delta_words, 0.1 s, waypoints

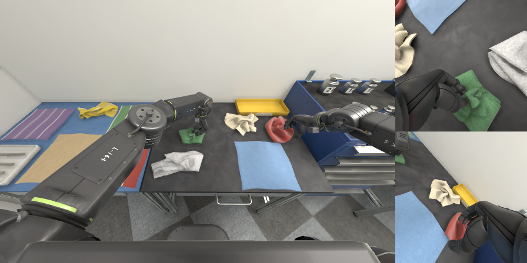R 406 444 366, 0 100 0, -18 0 98, 44, tips 13 11 104, 18 67 105, 3 68 105, -11 68 102, -23 70 92. L -18 554 450, -64 77 -1, -77 -64 0, 1, tips 14 -32 104, 20 -46 105, 5 -45 104, -9 -36 47, -18 -35 43. Base. Head 0 50. Camera 1396, 0 77 64, 100 0 0

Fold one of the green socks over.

R left 1 tipaway 0 open 1t500500500i500500500m500500500r500501500l500500500 L right 5 down 3 tipright 1 close 1t501487495i498507498m500504498r500500500l500500500 B500500500 E501500
